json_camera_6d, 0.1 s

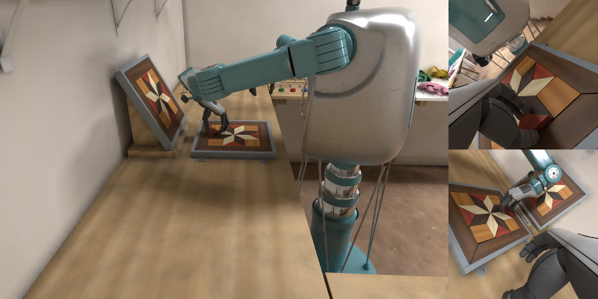R 170 -255 1291, 0 89 46, -96 14 -26, 63, tips 15 7 124, 21 85 125, 4 86 125. L -40 -76 1159, -7 87 48, -99 -10 3, 29, tips 15 -25 124, 21 -68 125, 4 -70 125. Base. Camera 519, 0 -88 -47
{"right": {"position": [0.170, -0.255, 1.291], "rotation": [0.296, 0.444, -0.846, -0.955, 0.137, -0.263], "gripper": 0.063, "thumb": [0.015, 0.007, 0.124], "index": [0.021, 0.085, 0.125], "middle": [0.004, 0.086, 0.125]}, "left": {"position": [-0.040, -0.076, 1.159], "rotation": [-0.077, 0.477, -0.876, -0.995, -0.096, 0.035], "gripper": 0.029, "thumb": [0.015, -0.025, 0.124], "index": [0.021, -0.068, 0.125], "middle": [0.004, -0.070, 0.125]}, "base": [0.000, 0.000, 0.000]}

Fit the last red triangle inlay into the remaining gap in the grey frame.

{"right": {"position": [0.170, -0.255, 1.291], "rotation": [0.299, 0.444, -0.845, -0.954, 0.138, -0.265], "gripper": 0.063, "thumb": [0.014, 0.007, 0.124], "index": [0.021, 0.085, 0.125], "middle": [0.004, 0.086, 0.125]}, "left": {"position": [-0.042, -0.072, 1.161], "rotation": [-0.075, 0.478, -0.875, -0.997, -0.029, 0.069], "gripper": 0.014, "thumb": [0.016, -0.037, 0.121], "index": [0.020, -0.062, 0.123], "middle": [0.004, -0.065, 0.124]}, "base": [0.000, 0.000, 0.000]}
